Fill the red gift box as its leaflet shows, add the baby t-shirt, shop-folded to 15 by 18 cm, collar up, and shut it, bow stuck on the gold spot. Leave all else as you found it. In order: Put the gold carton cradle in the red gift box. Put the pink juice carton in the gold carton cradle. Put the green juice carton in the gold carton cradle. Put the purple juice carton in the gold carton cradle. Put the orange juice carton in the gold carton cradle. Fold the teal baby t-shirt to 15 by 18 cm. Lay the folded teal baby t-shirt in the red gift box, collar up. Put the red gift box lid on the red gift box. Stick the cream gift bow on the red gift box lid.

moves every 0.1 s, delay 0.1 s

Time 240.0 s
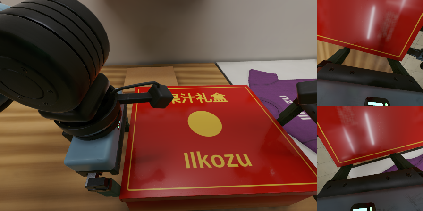C543 R566569288492599511498488599110e638532249 L481569284506599512503512401110e401517280 E497543

R498503499 L502505500
hold
hold
hold
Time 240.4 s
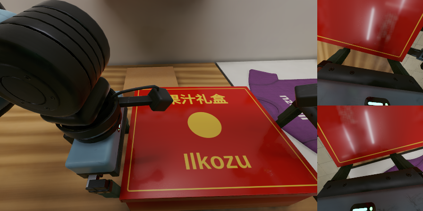C543 R566570287492599511498489599110e638532248 L481571284506599511503511401110e401518280 E497543

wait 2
R497499500
L502499500
R496499500 L501499500
R496500500
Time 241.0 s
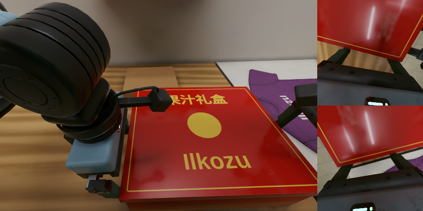C543 R566570287492599511498489599110e638532249 L481571284506599511503511401110e400518280 E497543

R496501500 L502500501
L502501501
R497502500 L502502501
R497503500 L502503500e501497499
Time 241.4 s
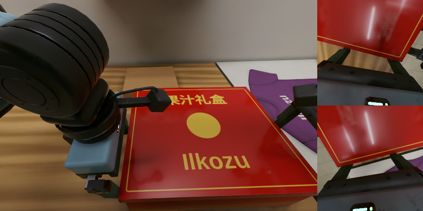C543 R566570287492599511498489599110e638532249 L481571284506599511503511401110e400519280 E497543

Le501497499
R497501500
hold
hold
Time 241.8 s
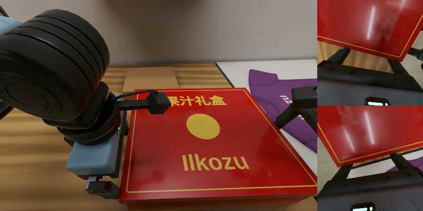C543 R566571287492599511498489599110e638533249 L481572284506599511503511401110e400518280 E497543

R497501500 L503501500
R498502500 L503502500
R498503500 L502503500
R498503500 L502504500
R498503500 L502504501
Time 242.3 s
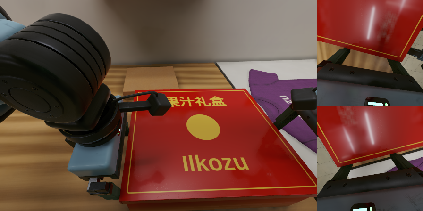C543 R566572287492599511498489599110e638533249 L481573284506599511503511401110e400519280 E497543

R498504500 L502503501
R498504500 L502503501500500499500
R498504500 L502504500
hold
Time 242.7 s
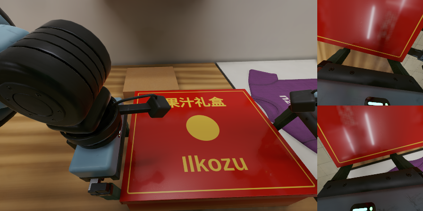C543 R566572288492599511498488599110e638533248 L481574284507599511503511401109e400519280 E497543

R498503500
L502502501
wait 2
R500501500 L500501501
R502500500 L497499501
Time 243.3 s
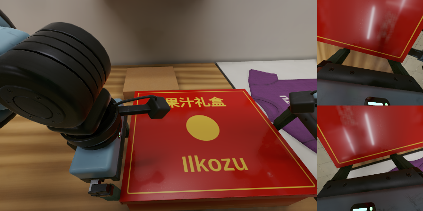C543 R566573288492599511498488599110e638534248 L481574284507599511503511401110e400519280 E497543

R504495501499500500500 L495495501499500499500
R505489502498500500500 L495489501
R504483505497500499500 L496483505498500500500
R501480509497500499500 L498480509496500501500
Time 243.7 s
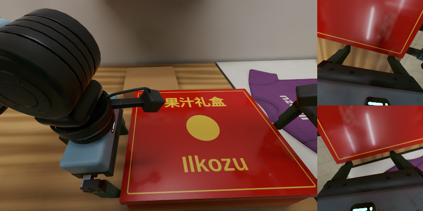C543 R568568289492599509497491600110e638533249 L479570285508599510503509400110e397519279 E497543

R496480515496500498500 L503479515495500502500
R492482519495500497500e484482524 L508481519495500502500
R486488522496500497500 L513488523496500502500
R482495522497500498500 L517496525497500502500
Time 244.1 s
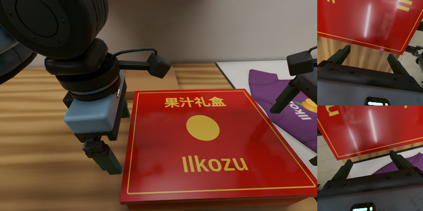C543 R564561296495600502497497600110e632526258 L482562292505600503503502400110e403516281 E497543

R484503518498500499500 L516503520e521500509
R490507513499500499500 L511507514499500501500e514501506
R495508506 L505508507e506502503
R498508502 L501508502
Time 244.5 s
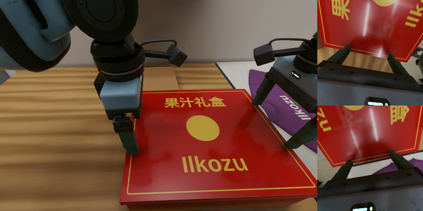C543 R559563302497600500497500600110e626525265 L487564299503600500503500400110e410517284 E497543

R499507500 L500506500
R500505500 L500505500
R500504500 L500504500
R501504500 L500504500
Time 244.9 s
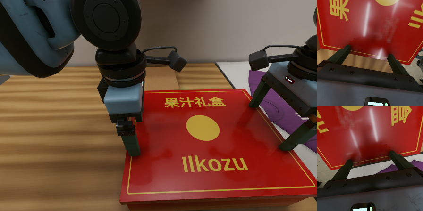C543 R559565302497600501497499600110e627526265 L487566299503600500503500400109e410518284 E497543

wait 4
R500500500 L500500500
R501496500 L500496500
R501489499499501500500 L499491500
R503482498500502499500 L496486499500499500500
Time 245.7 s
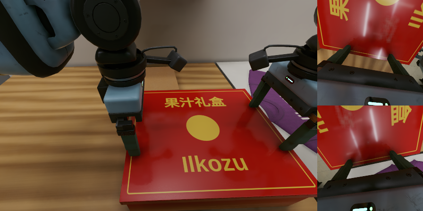C543 R559564302497600500497500600110e627525265 L487565299503600500503500400110e409517284 E497543

R509478496500503499500 L486484498500499501500
R516478494500503498500 L474484498500498502495
R520479492500504498500 L464487497e472495485
R521481491500504499500 L458489496500498501500e467498482
